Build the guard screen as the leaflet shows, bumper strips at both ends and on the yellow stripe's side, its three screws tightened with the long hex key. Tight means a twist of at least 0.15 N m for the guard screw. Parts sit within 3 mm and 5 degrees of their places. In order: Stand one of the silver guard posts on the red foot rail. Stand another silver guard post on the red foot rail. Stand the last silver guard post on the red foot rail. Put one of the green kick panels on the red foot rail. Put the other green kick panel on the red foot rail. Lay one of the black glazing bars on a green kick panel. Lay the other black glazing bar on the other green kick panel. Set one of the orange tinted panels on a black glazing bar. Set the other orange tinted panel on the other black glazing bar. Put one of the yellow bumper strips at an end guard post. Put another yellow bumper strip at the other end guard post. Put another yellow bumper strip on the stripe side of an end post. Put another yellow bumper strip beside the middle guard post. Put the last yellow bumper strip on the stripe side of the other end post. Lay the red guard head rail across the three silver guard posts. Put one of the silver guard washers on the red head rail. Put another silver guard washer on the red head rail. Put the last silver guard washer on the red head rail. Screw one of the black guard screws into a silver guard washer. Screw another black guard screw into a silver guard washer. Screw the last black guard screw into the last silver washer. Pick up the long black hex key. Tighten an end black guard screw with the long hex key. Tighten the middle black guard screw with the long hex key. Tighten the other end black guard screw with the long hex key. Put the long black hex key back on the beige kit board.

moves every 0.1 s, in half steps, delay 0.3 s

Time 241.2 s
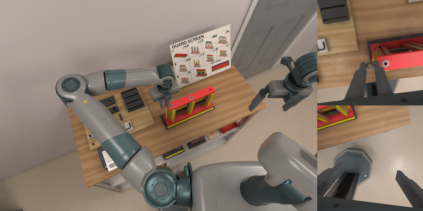C562 R604679336500600500600500499128e686630332 L499718363499600500591501540019e420637336

L620484543
L620484543e618492555
L620484541e618490547
L620484543
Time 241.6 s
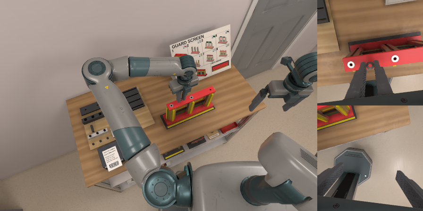C562 R604679336500600500600500499128e686630332 L520716371499600500591501540019e440634350

L618486541
L610502539
L598518535
L564532524
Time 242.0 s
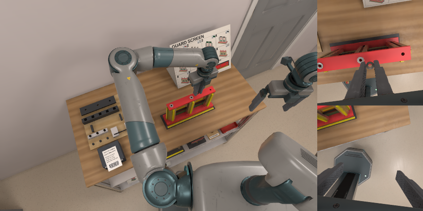C562 R604679336500600500600500499128e686630332 L543713379499600500591501540019e461632359

L532536512
L506528504
hold
hold
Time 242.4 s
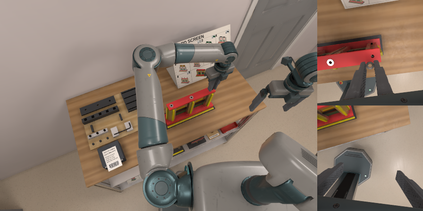C562 R604679336500600500600500499128e686630332 L561715385499600500591501540019e480635364

hold
hold
hold
hold
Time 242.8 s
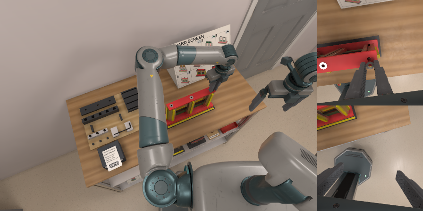C562 R604679336500600500600500499128e686630332 L562719386500600500591500540019e481638365

L494498496
L492498494
hold
hold
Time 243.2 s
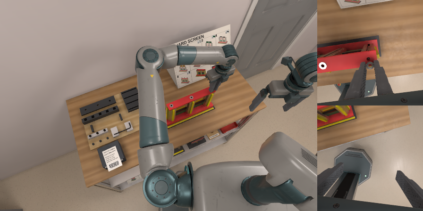C562 R604679336500600500600500499128e686630332 L562719386499600500591500540019e481638365

hold
L496504506
L494510512
L492514514
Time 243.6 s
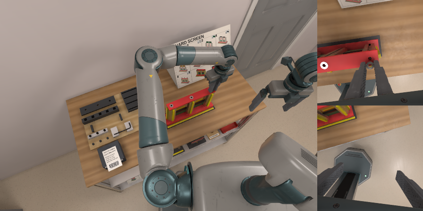C562 R604679336500600500600500499128e686630332 L562719386500600500591500540019e480637364

L492514510
L494510506
L496508502
hold
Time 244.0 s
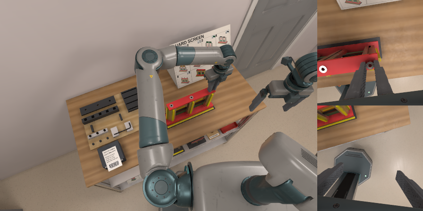C562 R604679336500600500600500499128e686630332 L561721388499600500591500540019e480639365

hold
hold
L498498498500500498510
L498498498500500498509
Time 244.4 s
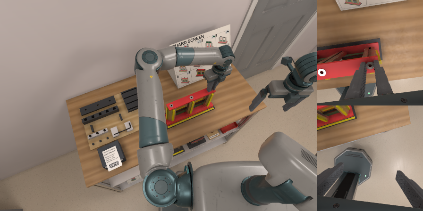C562 R604679336500600500600500499128e686630332 L561723389500600500591500540019e480640365

hold
hold
L498496496
L496482496
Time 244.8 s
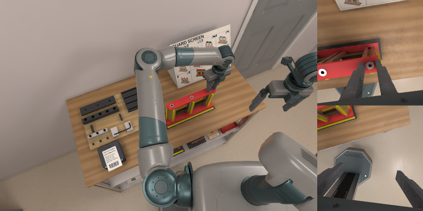C562 R604679336500600500600500499128e686630332 L561723389500600500591500540028e480640365

L490464494
L460450486500502500500
L428450476500502500496
L396468467500504500500
L380490461500504500500e390488469
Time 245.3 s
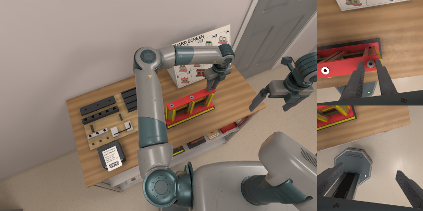C562 R604679336500600500600500499128e686630332 L560719388500600500592500540028e479639365

L372506459500506500500
L372510459498506502500
L372510459498506502500
L372510459498506502500
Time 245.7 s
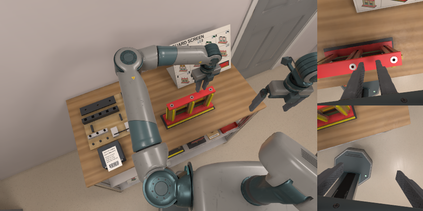C562 R604679336500600500600500499128e686630332 L542714383501600501592499538028e463634360

L372510459
L372510457498506500500e392512429
L372510457498506500500
L372510457500506502500
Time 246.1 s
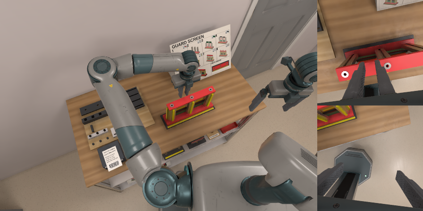C562 R604679336500600500600500499128e686630332 L519717376500600501594499535024e441636351

L374510459500504502500
L374510459500506502500
L374510459e413522397
L374510459498506500500e421522393
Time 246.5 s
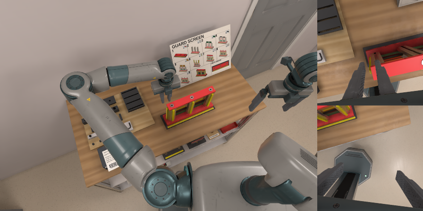C562 R604679336500600500600500499128e686630332 L495719369500600501595499531024e420638337

L374508459
L374508459500506502500
L374510457500506502500
L376510457500506502500
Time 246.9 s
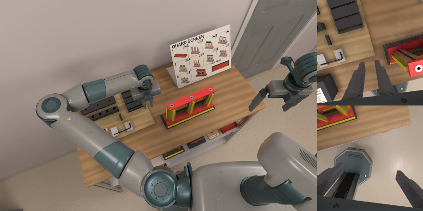C562 R603679336500600500600500499128e686631332 L472721362501600501596499528024e403643317

L374510459500506502500
L376510459
L374510459500504502500
L376508459500506502500
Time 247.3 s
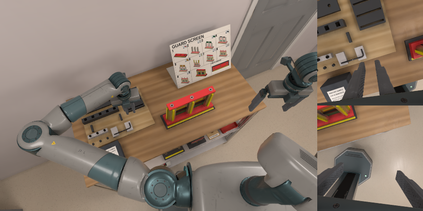C562 R603679336500600500600500499128e686631332 L449723355501600501597499524024e391649295

L374508459500506502500
L376508459500506502500
L376510459500504502500
L376512459500506502500e502524432
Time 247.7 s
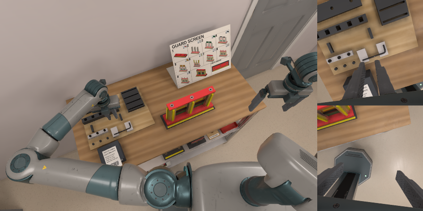C562 R603679336500600500600500499128e686631332 L426725348501600501598499521024e386655274

L378520461e504526442
L386534463500504502500
L412566471500504502500
L440596478
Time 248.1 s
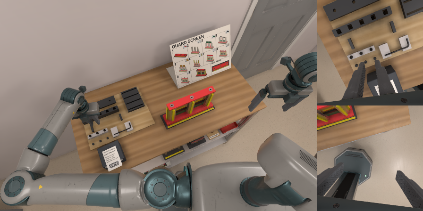C562 R603679336500600500600500499128e686631332 L403727341501600501598499518024e385659258

L470616488
L490616494
L500596498
L502566498
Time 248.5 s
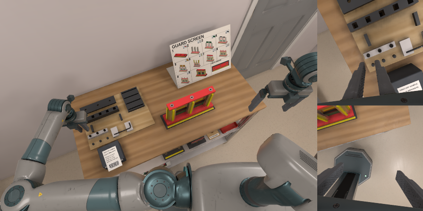C562 R603679336500600500600500499128e686631332 L387740336501600500599499516024e385662251

L504534498
hold
hold
hold
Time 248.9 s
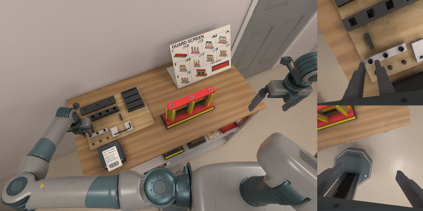C562 R603679336500600500600500499128e686631332 L386757336500600500599500515024e385661255

hold
L502498500
hold
L502502498
L502510498
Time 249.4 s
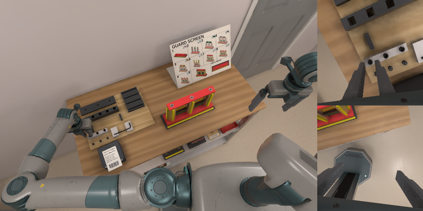C562 R603679336500600500600500499128e686631332 L387758336500600501599500516024e385661255

L500518500
L500522500
L502520500
L502514498
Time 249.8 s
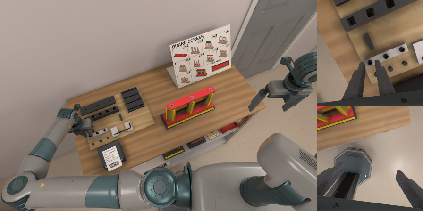C562 R603679336500600500600500499128e686631332 L387759336500600501599500516024e385661256

L502506500
L502500498
hold
L502498498500500500476
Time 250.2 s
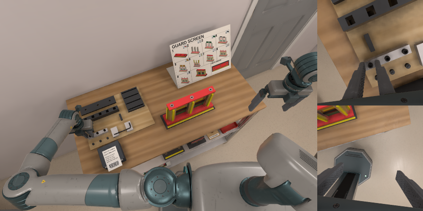C562 R603679336500600500600500499128e686631332 L386763336500600500599500516024e385661258

hold
hold
hold
L502494498
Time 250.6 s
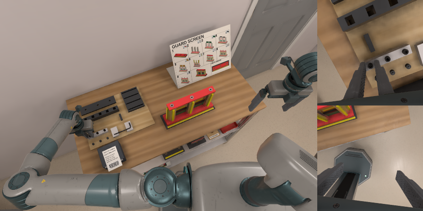C562 R603679336500600500600500499128e686631332 L386763336500600500599500516012e385661258

L502482498
L504462498
L510430500500498500500e502506480
L522404502500494500500e502508480
L548398510500488500500e500502494
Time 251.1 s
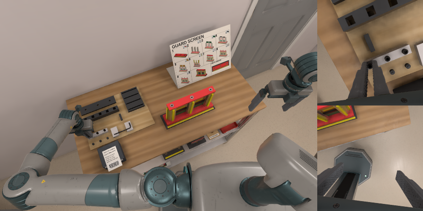C562 R603679336500600500600500499128e686631332 L386762336500600500599500516012e385661258

L576410515498480500500e500496514
L600432521498472500500
L614450525498468500500
L622460525500466498500
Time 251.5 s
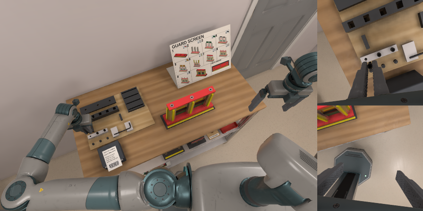C562 R603679336500600500600500499128e686631332 L392746337500600501598500520012e385662253

L624464523500466498500
L624464525500466498500
L624464525500466498500
L624464527500466498500
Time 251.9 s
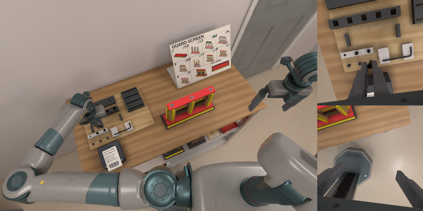C562 R603679336500600500600500499128e686631332 L412737342499600500592500540012e385660260

L624464525500466498500
L622464525500466498500e525466608
L622464525500466500500e531460614
L622464525500466500500e539458618
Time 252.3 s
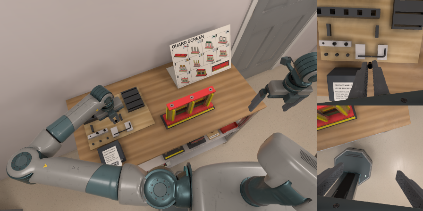C562 R603679336500600500600500499128e686630332 L434731347500600500581500558012e386656275

L622464525500466498500e547454616
L622464525500466498500
L622464525500466498500
L624464525500466498500
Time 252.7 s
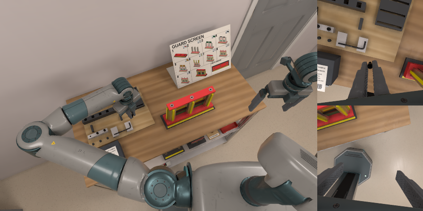C562 R603679336500600500600500499128e686630332 L456725352499600500567500574012e391649295

L624466525500464498500
L622466525500464500500e587458607
L622466525500466500500e593456601
L620466525500466498500e597458591
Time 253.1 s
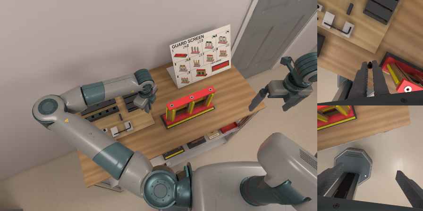C562 R603679336500600500600500499128e686631332 L478719357500600500550500587012e402641315

L612472523500470498500
L580494515502478498500
L546514508502486498500
L518518502
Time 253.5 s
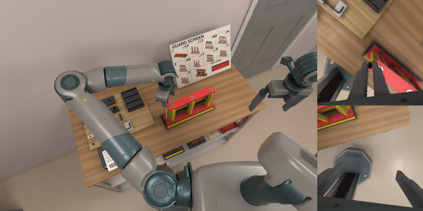C562 R604679336500600500600500499128e686630332 L500713362499600500530501596012e419633334

hold
L498502498500500500500
hold
hold
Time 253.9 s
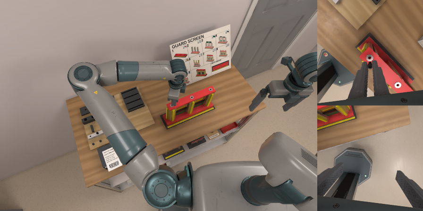C562 R604679336500600500600500499128e686630332 L509715364500600500521500598012e428632341

hold
hold
hold
L502498498
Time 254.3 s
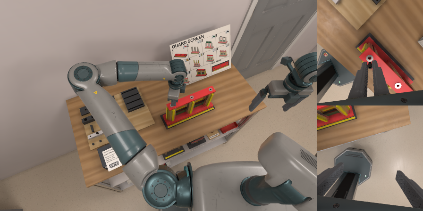C562 R604679336500600500600500499128e686630332 L508715364500600500521500598012e428632342

hold
hold
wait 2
L496502498500494500500
L492504498500488500500
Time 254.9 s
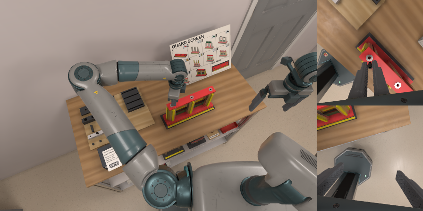C562 R604679336500600500600500499128e686630332 L509715364500600500521500598012e428632342

L488508500500480500500
L486510500500478500500
L488510500500482500500
L494508500
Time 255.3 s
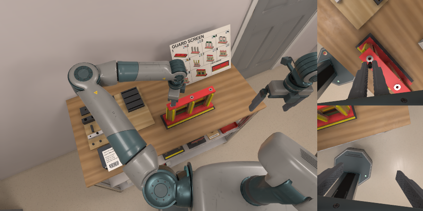C562 R604679336500600500600500499128e686630332 L508715364500600500517500599012e428632342

L498508498502496500500
L500508498
hold
L500502498
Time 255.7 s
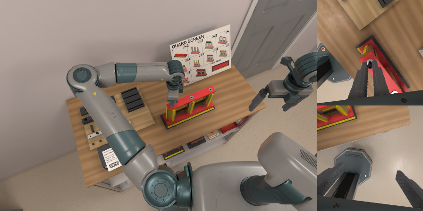C562 R604679336500600500600500499128e686630332 L506717365500600500507500600012e426634341

hold
hold
hold
L500502498
L500506498
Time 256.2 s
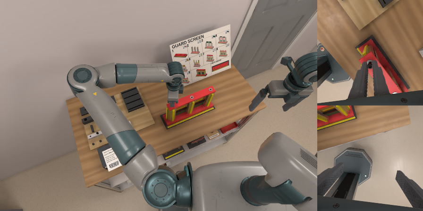C562 R604679336500600500600500499128e686630332 L506719364500600500507500600012e426634341

L500510498
L500510498500508500500
L500506498500546500500e504506504
L500502498500590500500
L500500498500620500500
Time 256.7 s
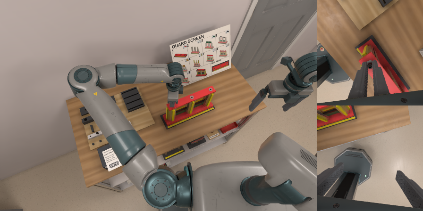C562 R604679336500600500600500499128e686630332 L506720365500600500507500600012e426635341

L500500498500630500500e500508502
L500500498500634500500
L502500498500634500500
L502500498500634498500e500512502
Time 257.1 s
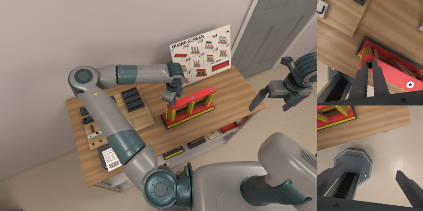C562 R604679336500600500600500499128e686630332 L506721365500600500558500581012e426637342

L502500498500632498500
L500500498500632498500
L502500496502634498500e498510500
L502500496500634498500
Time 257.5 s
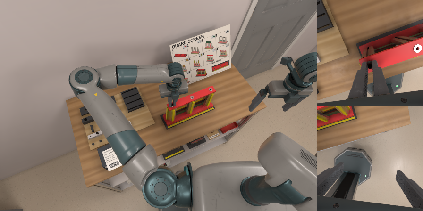C562 R604679336500600500600500499128e686630332 L506721365500600499599500511012e426638342

L502500496500634498500
L500500498500634500500e500510502
L500500498500634500500
L500500498500632500500
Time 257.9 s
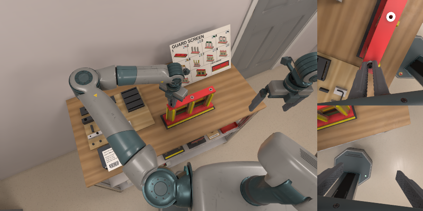C562 R604679336500600500600500499128e686630332 L506721364500600500575500433012e426639342

L502500498500632500500e498510502
L500500498500634498500
L500500498500634498500e500504500
L500500498500634500500
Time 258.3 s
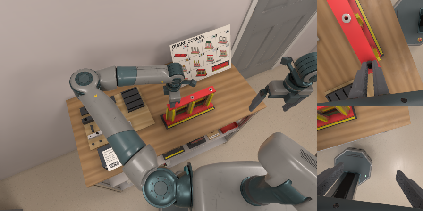C562 R604679336500600500600500499128e686630332 L506721364500600500501500400012e426641342

L502500498500632500500
L502500498500634500500
L500500498500634500500e500508502
L500500498500634498500
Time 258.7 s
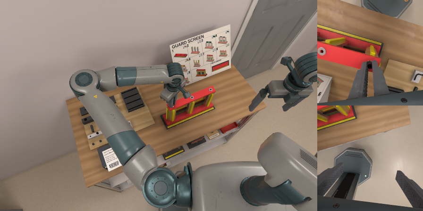C562 R604679336500600500600500499128e686631332 L506721364500600499426499433012e425642342

L500500498500632498500
L500500498500632498500e498508500
L500500498502634500500
L500500498502634500500
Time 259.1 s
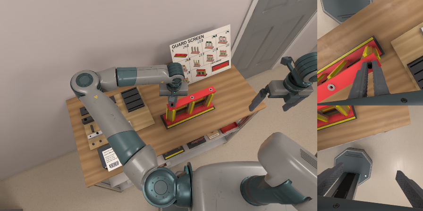C562 R604679336500600500600500499128e686630332 L506721364499600499400499510012e425643342

L500500498500626500500e502506502
L500500498500586500500
L500500498500542500500
hold
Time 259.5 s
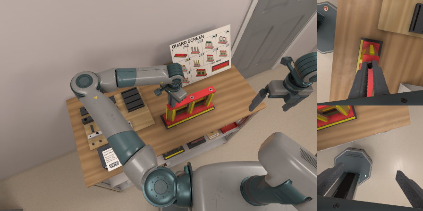C562 R604679336500600500600500499128e686630332 L506721364500600500440500580012e425645342

hold
hold
L500500498500500500510
hold
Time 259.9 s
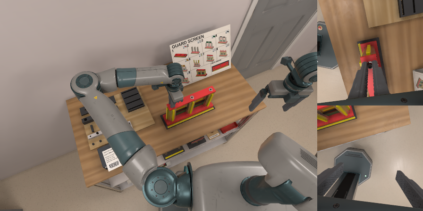C562 R604679336500600500600500499128e686630332 L506721364500600500465500594012e425645342

L502498498
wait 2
L500498498
L500498498500492500500
L498498498500454500500
L498498498502410500500
